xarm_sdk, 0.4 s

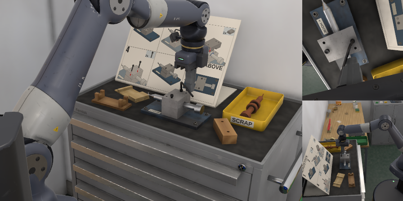R 436 -436 100, 3 -1 -100, 69 -72 3, 0. Base. Camera -567 -170 526, 90 -13 -42, -14 -99 2
arm.set_servo_cartesian([436.3, -435.8, 100.2, 178.3, -0.7, 43.8])
arm.set_gripper_position(0)
base.move(0.0, 0.0, 0.0)

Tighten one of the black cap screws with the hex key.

arm.set_servo_cartesian([460.0, -381.8, 100.4, 178.3, -0.4, 47.0])
